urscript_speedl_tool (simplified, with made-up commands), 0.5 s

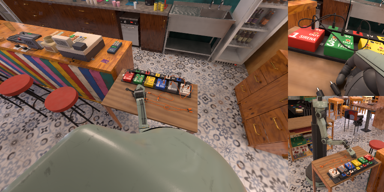R -82 772 547, -38 91 17, 42 0 91, 14, tips 23 33 129, 23 79 130, 8 52 89, -13 49 80. Base. Head 38 57. Camera 772, 0 84 55, 100 0 0

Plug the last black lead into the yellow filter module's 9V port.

speedl(in_tool([-0.001, 0.000, 0.003, 0.00, 0.00, 0.00]), a=5)
rq_move(224)
set_thumb([0.000, 0.000, 0.000])
set_index([0.000, 0.000, 0.000])
set_middle([0.000, 0.000, 0.000])
set_ring([0.000, 0.000, 0.000])
set_base([0.000, 0.000, 0.000])
set_head([0.00, 0.00])
